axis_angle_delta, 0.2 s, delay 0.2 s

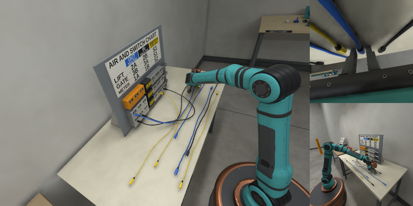R 529 -668 15, -6 -75 -66, 100 -8 0, 21. Camera 409 413 756, 34 -68 -65, -93 -34 -13

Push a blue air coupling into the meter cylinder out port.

position: 0.0 0.0 -0.1; gripper: 0.0
